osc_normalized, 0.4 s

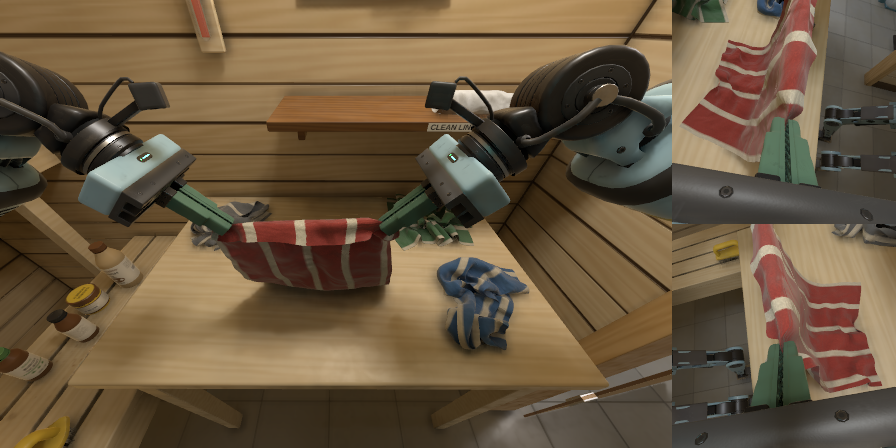R 446 -75 1056, -2 68 -73, 100 -1 -3, 2. L 448 159 1055, -3 -68 -74, -100 1 4, 2. Base. Head 0 42. Camera 216 0 1262, 74 0 -67, 0 -100 0

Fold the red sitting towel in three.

[-0.260, 0.008, -0.149, -0.008, 0.144, -0.005, 0.98, -0.265, 0.005, -0.144, -0.001, 0.158, 0.008, 0.98, 0.000, 0.000, 0.000, 0.000, 0.000]
